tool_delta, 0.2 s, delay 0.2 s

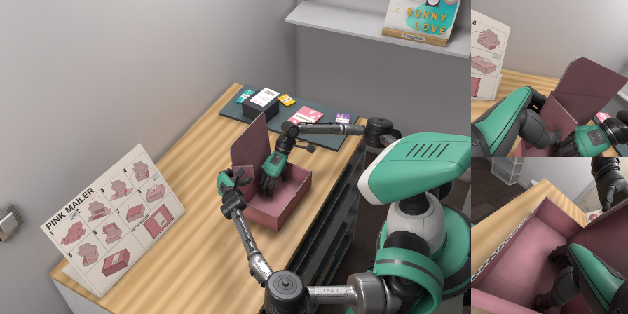R 43 1297 1198, -2 100 0, -63 -1 -78, 78, tips 16 0 124, 21 93 126, 4 93 125, -13 94 121, -27 93 108. L -82 1146 1122, 49 47 73, 83 1 -56, 31, tips 14 -13 124, 21 -59 126, 4 -59 125, -12 -58 122, -27 -69 110. Base. Camera 2173, -6 69 72, 100 8 0

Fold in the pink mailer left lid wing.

R499499506501500500499t499501500i500500500m500500500r500500500l500501499 L500500504500500500474t503477496i499511496m500505498r500507499l500514500
